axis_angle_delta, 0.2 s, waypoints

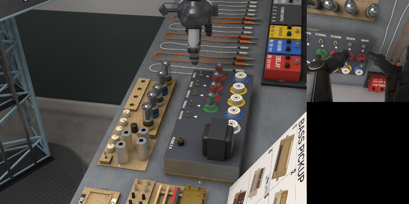R 669 390 150, 1 0 -100, -61 79 0, 38, tips 0 -31 176, 30 115 165, 0 30 178, -30 114 165. Camera 1507 -495 867, -62 52 -59, 68 73 -7

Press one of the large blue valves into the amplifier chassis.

position: -3.6 -4.5 0.2; rotation: 0.00 0.02 -1.00 23.0; gripper: 4.1; thumb: 0.0 -0.1 0.0; index: 0.0 0.9 -0.8; middle: 0.0 0.1 0.0; ring: 0.0 0.9 -0.7
